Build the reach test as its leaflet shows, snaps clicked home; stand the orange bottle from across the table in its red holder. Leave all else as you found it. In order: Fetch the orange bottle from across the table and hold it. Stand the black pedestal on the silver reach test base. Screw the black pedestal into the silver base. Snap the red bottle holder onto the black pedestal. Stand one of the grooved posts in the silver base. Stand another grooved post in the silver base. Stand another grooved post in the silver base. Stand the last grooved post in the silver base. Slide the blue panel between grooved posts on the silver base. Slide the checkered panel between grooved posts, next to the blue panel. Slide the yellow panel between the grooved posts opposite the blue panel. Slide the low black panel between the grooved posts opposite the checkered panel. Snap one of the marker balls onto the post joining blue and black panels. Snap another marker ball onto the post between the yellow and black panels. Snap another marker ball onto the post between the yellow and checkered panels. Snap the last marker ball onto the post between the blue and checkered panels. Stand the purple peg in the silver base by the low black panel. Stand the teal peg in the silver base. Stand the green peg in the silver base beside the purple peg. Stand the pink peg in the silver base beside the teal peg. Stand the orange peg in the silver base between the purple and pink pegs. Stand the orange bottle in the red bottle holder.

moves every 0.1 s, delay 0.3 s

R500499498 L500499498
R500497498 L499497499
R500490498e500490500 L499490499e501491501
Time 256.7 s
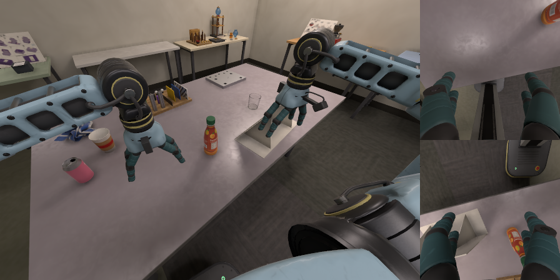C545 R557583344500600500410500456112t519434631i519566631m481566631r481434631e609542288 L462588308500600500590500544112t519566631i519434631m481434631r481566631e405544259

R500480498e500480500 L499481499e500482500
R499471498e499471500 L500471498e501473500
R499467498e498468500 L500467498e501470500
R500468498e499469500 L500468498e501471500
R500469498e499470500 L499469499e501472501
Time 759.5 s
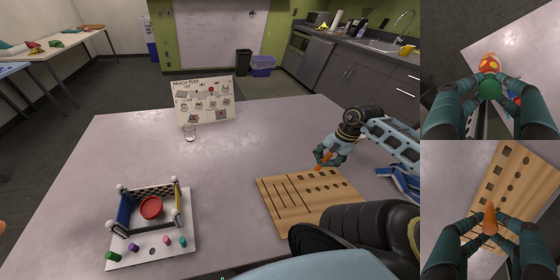C545 R608625340501600500563499422015t519485631i519516631m481507628r481492628e618569264 L346575274500600500528500596016t519516630i519484630m481488630r481512630e377546209

R422489490499493502500t500506498i500490497m500499500r500501500e496494526 Li507536476m508528484r508471483
R422488488499493501500t500508497i500487495m500496499r500503499e495493530 Li507536475m508528484r508471482
R423488486499493501500t500509497i500486494m500495498r500505498e492491535 Li507536475m508528484r508471482
R423488484500493501500m500496498r500504498e489488539 Li507536476m508528484r508471483
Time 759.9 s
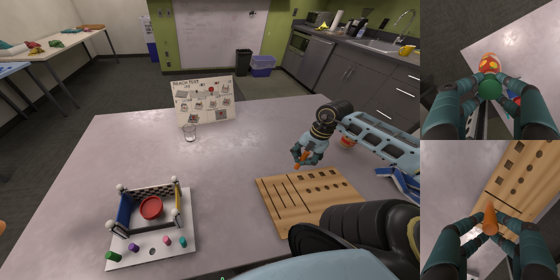C545 R587623339501600501568500426016t519485631i519516631m481507628r481491628e618568267 L346575274500600500528500596016t519516630i519484630m481488630r481512630e377546209

R424489481500493501500t500508497i500487495m500498499r500502499 Li507536476m508528484r508471483
R425489479500493502500t500507498i500488496 Li507536475m508528484r508471482
R425489477499493502500i500489496m500499500 Li507536475m508528484r508471482
R426488475499493502500 Li507536476m508528484r508471483
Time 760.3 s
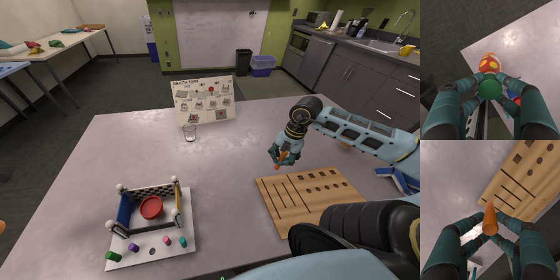C545 R561618335501600501573500432015t519485631i519516631m481506628r481493628e615564280 L346575274500600500528500596016t519516630i519484630m481488630r481512630e377546209

R427489472499493501500r500501500 Li507536476m508528484r508471483
R427489470499493501500t500506498i500490496m500500499r500500501 Li507536476m508528484r508471483
R428489468499493501500i500491497m500501500r500499500e452472551 Li507536475m508528484r508471482
R429488466499493501500t500505498i500492497m500502500r500499500e446471548 Li507536475m508528484r508471482
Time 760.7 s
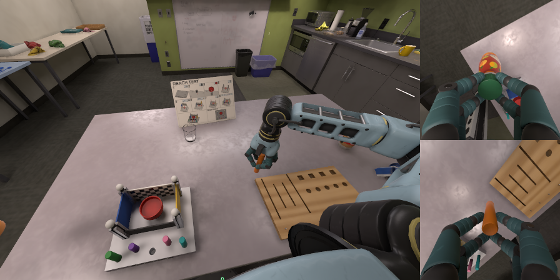C545 R541615329501600501578500437015t519485631i519516631m481506628r481492628e610559291 L346575274500600500528500596016t519516630i519484630m481488630r481512630e377546209

R431488464500493501500r500499500 Li507536476m508528484r508471483
R432488462500494501500t500506498i500490497m500499500r500501500 Li507536476m508528484r508471483
R433488460499494501500t500508497i500487495m500496498r500504498 Li507536475m508528484r508471482
R434488458499493501500t500510497i500485494m500494498r500506498 Li507536475m508528484r508471482
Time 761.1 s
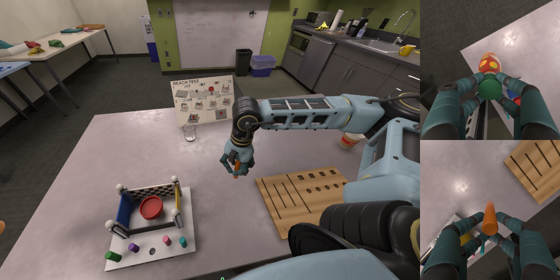C545 R518612320501600500582499443015t519485631i519516631m481508628r481491628e596551307 L346574274500600500528500596016t519516630i519484630m481488630r481512630e377546209

R435489456499493501500 Li507536476m508528484r508471483
R436489454499493501500t500509497e423483514 Li507536476m508528484r508471483
R437489453499493502500t500508497i500487495m500498499r500502499e422484506 Li507536475m508528484r508471482
R439489451499493502500t500506498i500490496m500501500r500499500 Li507536475m508528484r508471482
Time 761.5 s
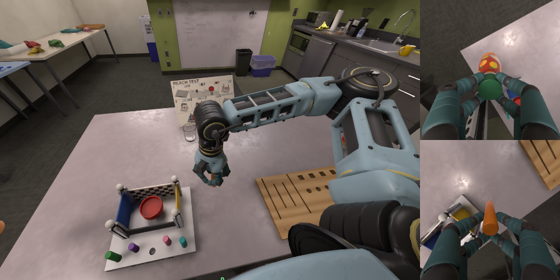C545 R498608308501600501586499449015t519485631i519516631m481506628r481493628e575543319 L346574274500600500528500596016t519516630i519484630m481488630r481512630e378546209

R440491450500493502500t500505499i500492497m500502501r500498501 Li507536476m508528484r508471483
R441494448500493501500t500504499m500502501r500497501 Li507536476m508528484r508471483
R442499447500493501500i500492498m500502501 Li507536475m508528484r508471482
R445508447499494501500t500504499i500494498m500503501r500497501 Li507536475m508528484r508471482
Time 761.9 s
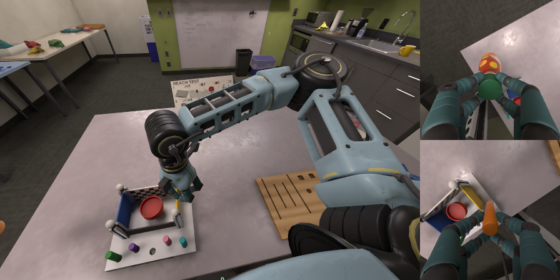C545 R476605293501600500590499456015t519485631i519516631m481507628r481492628e546538321 L346575274500600500528500596016t519516630i519484630m481488630r481512630e378546209

R448520448499494501500t500503499m500503501r500497501 Li507536476m508528484r508471483
R455534453500495501500i500495498m500503501 Li507536476m508528484r508471483
R465550462500496502500 Li507536475m508528484r508471482
R477561473500497502500t500504499i500493498m500499500r500501500 Li507536475m508528484r508471482
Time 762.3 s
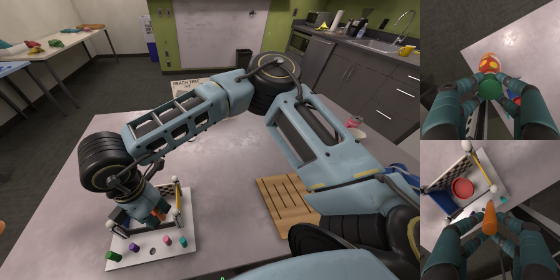C545 R460605279501600500592499462016t519484631i519516631m481509629r481489629e528537317 L347575274500600500528500596016t519516630i519484630m481488630r481512630e378546209

R487569484t500505498i500491497m500497499r500503499 Li507536476m508528484r508471483
R495568492t500506498i500490497m500496499 Li507536476m508528484r508471483
R499563497i500491497m500498499 Li507536475m508528484r508471482
R501552499t500505499i500492498 Li507536475m508528484r508471482
